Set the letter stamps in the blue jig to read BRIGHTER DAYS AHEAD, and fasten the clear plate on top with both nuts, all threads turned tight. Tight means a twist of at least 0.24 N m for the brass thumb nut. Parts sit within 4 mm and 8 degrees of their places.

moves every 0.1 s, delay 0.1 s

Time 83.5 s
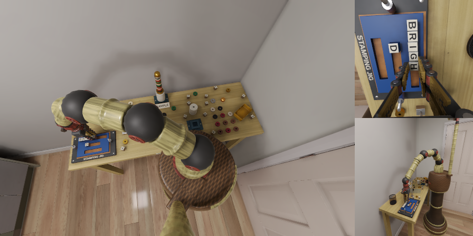C565 R352748333500600501482499598021e425606309

hold
R501502500
hold
hold
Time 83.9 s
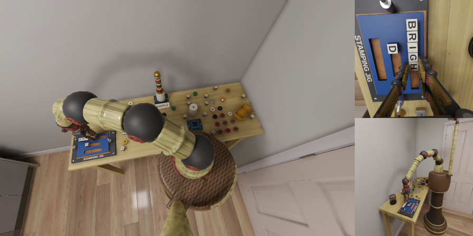C565 R352750333501600501482499598021e424607309

R501498500500500501510
R501498500500500501507
hold
hold
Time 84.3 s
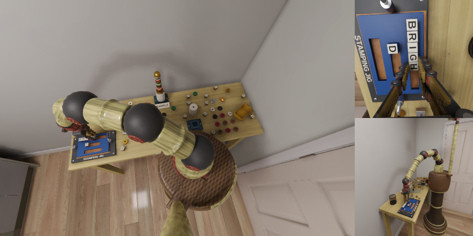C565 R352750333500600501482499598021e424607309

hold
hold
R503497500
R503491500
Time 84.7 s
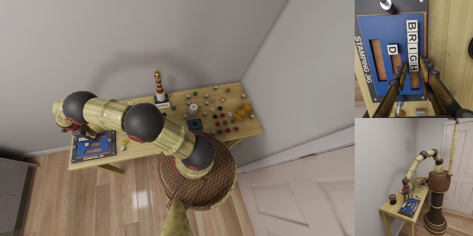C565 R352750333500600501482499598029e425607309

R503482500
R503467501
R505455503
R512448509
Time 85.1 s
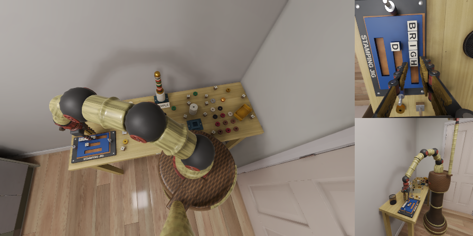C565 R353741333500600501482499598029e427602309

R521449516
R532458524
R540469530
R545479533
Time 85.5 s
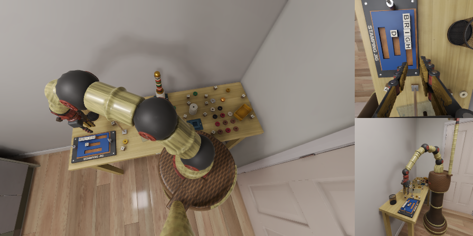C565 R364722342499600501482499598029e438582312

R547483534
R548486533500499499500
R550487532500498498500
R551488530
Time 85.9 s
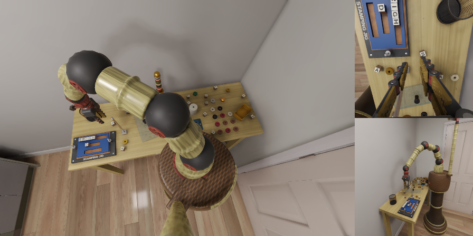C565 R383716355500600501480499598029e449573318

R552489530500498499500
R553491528500498499500
R554491528500498499500
R554492526501498499500
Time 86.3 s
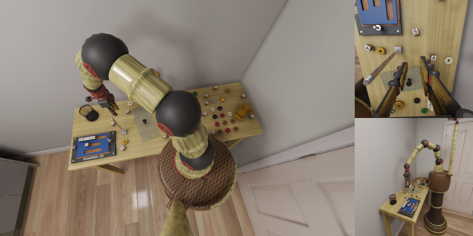C565 R401713365500600500478500598029e458568322

R555493525
R555494524500498499500
R555494524500498499500
R556495522500498499500
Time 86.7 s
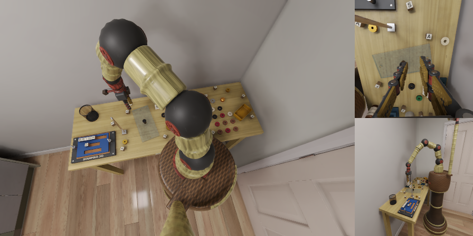C565 R423711376500600501476499597029e469562326

R556496521
R556497520501498499500
R556498519501498498500
R557499518500498498500
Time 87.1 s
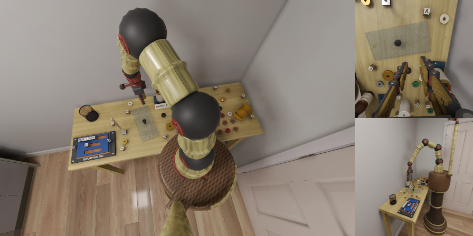C565 R448710385501600501473499596029e483558331

R557499517500498499500
R557500516
R558501515501498499500
R558501514
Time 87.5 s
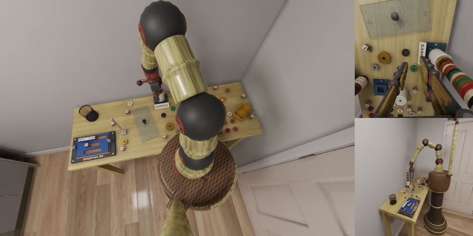C565 R469711391501600501471499596029e492557333

R557501514501498498500
R557502513500498498500
R557503512500498499500
R557503514501498499500
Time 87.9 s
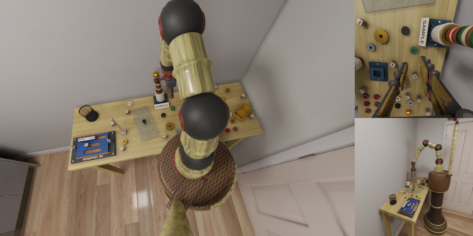C565 R495712398502600501468500595029e506557338

R557504515
R556506516501498498500
R555508518
R554508521500498499500
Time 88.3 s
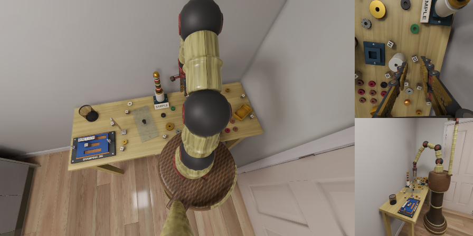C565 R518715405502600502466499594029e517560343

R554509522500498499500
R553511523
R552512525501498499500
R550513527501498499500
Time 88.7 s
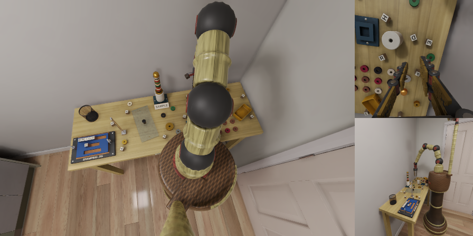C565 R537719413502600501464500593029e525565349

R549514528501498498500
R547516530501498498500
R546517532
R544518533501499499500
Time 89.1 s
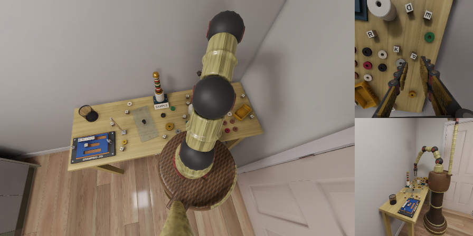C565 R556726425503600501461500592029e536575357

R543519535
R541521536
R537523535
R526528526
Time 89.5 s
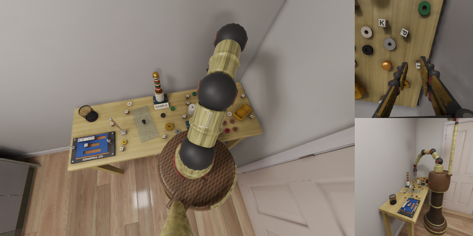C565 R574734439503600501460500592029e546590365

R515531515
R506526505
R501515501
R499506499
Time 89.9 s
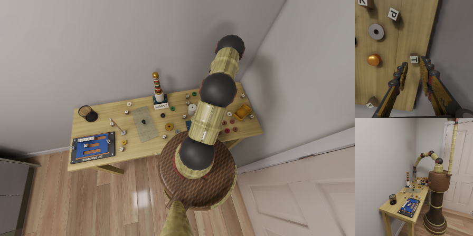C565 R579746445504600502461500592029e550604370

hold
hold
hold
R500504500
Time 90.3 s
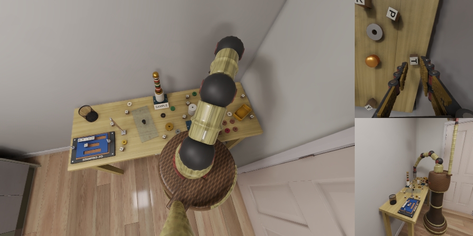C565 R579747445504600502460500592029e551606371

R500509499
R499513498
R500512498
R500510498
